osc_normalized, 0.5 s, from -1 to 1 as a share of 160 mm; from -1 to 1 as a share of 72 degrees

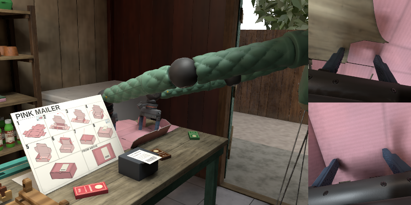R 876 242 16, 1 21 -98, 100 -6 0, 99. L 986 446 15, 0 -7 -100, -6 -100 7, 67. Base. Camera 24 1490 538, 53 -81 -23, -83 -55 2

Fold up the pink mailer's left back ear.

[0.003, 0.002, -0.031, -0.003, 0.000, 0.000, -0.82, -0.033, -0.085, -0.004, -0.005, -0.003, -0.019, -0.22, 0.000, 0.000, 0.000]
